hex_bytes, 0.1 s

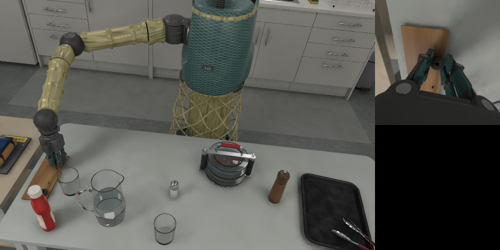R -493 1028 920, 0 100 0, 96 0 -27, 27. Base. Camera 1071, 5 65 76, 100 -7 0

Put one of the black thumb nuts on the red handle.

7FC80078F800800800FFF800800800
